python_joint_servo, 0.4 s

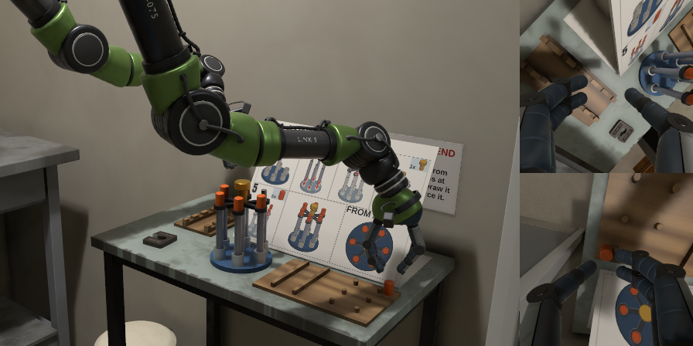R joints 26 14 70 -32 -58 -124, 522 -492 911, -1 1 -100, -32 95 1, 22, tips 0 -20 145, 12 19 147, -12 19 147. L joints -12 35 49 50 -104 51, 610 -18 1008, 3 -34 -94, -75 -63 20, 44, tips 0 31 145, 12 -30 147, -12 -30 147. Torso joints 822. Camera -467 -916 1389, 77 58 -28, 61 -80 3
right.servo_j([0.456, 0.245, 1.225, -0.560, -1.018, -2.167])
right.gripper.move(0.022)
right.move_thumb(0.000, -0.020, 0.145)
right.move_index(0.012, 0.019, 0.147)
right.move_middle(-0.012, 0.019, 0.147)
left.servo_j([-0.202, 0.617, 0.847, 0.874, -1.823, 0.884])
left.gripper.move(0.044)
left.move_thumb(0.000, 0.031, 0.145)
left.move_index(0.012, -0.030, 0.147)
left.move_middle(-0.012, -0.030, 0.147)
torso.move(0.822)

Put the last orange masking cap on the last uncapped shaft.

right.servo_j([0.459, 0.252, 1.202, -0.576, -1.008, -2.138])
right.move_thumb(0.000, -0.019, 0.145)
right.move_middle(-0.012, 0.018, 0.147)
left.servo_j([-0.202, 0.618, 0.845, 0.874, -1.822, 0.884])
left.move_thumb(0.000, 0.030, 0.145)
